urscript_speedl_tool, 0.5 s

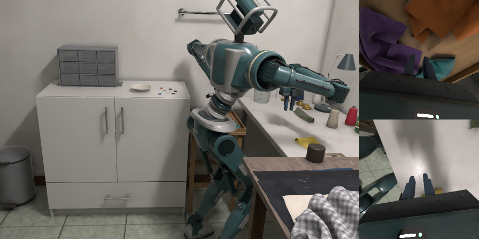R 601 536 1666, 1 100 0, 99 -1 16, 21. L 280 750 2074, 0 100 -1, 78 0 62, 21. Base. Camera 1416, 1 35 94, 100 -4 0

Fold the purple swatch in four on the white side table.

speedl(in_tool([0.000, 0.000, 0.000, 0.00, 0.00, 0.00]), a=5) # right
rq_move(206) # right
speedl(in_tool([-0.003, -0.005, 0.059, 0.00, 0.00, -0.02]), a=5) # left
rq_move(207) # left
set_base([0.000, 0.000, 0.000])
